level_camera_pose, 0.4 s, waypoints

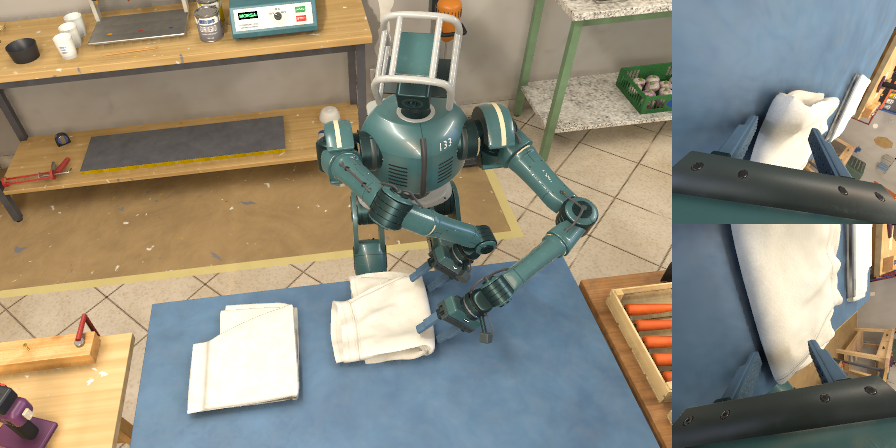R 164 1249 978, -71 69 -9, -69 -72 -8, 65. L 167 1247 810, -72 69 -8, -69 -72 -8, 71. Base. Camera 1289, -4 72 70, 100 6 0
R541812494429569491431428492065 L542812452428569492431428492071 B500500500

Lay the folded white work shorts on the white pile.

R535812494 L536812452
